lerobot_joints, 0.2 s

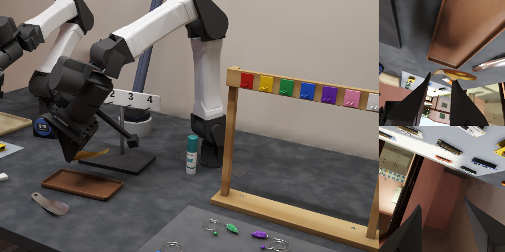R joints 8 -45 155 3 95 -31, 354 -295 131, 92 5 -40, -26 82 -50, 75. L joints 25 6 112 39 62 -39, 359 101 74, 12 -57 -81, 94 32 -9, 38. Camera 1072 815 508, -81 -47 -34, -52 85 5
{"right_j1.pos": 8.1, "right_j2.pos": -44.8, "right_j3.pos": 155.1, "right_j4.pos": 3.2, "right_j5.pos": 94.6, "right_j6.pos": -31.2, "right_grip.pos": 100, "left_j1.pos": 24.8, "left_j2.pos": 5.9, "left_j3.pos": 111.6, "left_j4.pos": 39.2, "left_j5.pos": 62.1, "left_j6.pos": -38.8, "left_grip.pos": 51}

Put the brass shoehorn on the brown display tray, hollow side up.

{"right_j1.pos": 8.1, "right_j2.pos": -44.8, "right_j3.pos": 155.1, "right_j4.pos": 3.2, "right_j5.pos": 94.6, "right_j6.pos": -31.2, "right_grip.pos": 100, "left_j1.pos": 25.0, "left_j2.pos": 5.9, "left_j3.pos": 112.9, "left_j4.pos": 36.2, "left_j5.pos": 61.0, "left_j6.pos": -42.0, "left_grip.pos": 50}
